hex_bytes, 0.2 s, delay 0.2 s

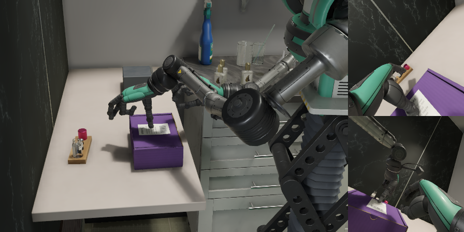R 23 533 1204, -85 51 -14, -51 -86 3, 13, tips 15 33 124, 23 61 126, 7 61 125, -10 40 66, -21 39 60. L -115 567 1146, -16 99 4, 97 17 -20, 96, tips 15 12 123, 23 -106 124, 6 -106 126, -10 -40 66, -21 -39 60. Base. Camera 660, 1 44 90, 100 -2 0

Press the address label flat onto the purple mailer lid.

800800800800800800DD4800800800800800800800800800800800800800800800807818821800800800000800800800800800800800800800800800800800800800800800800
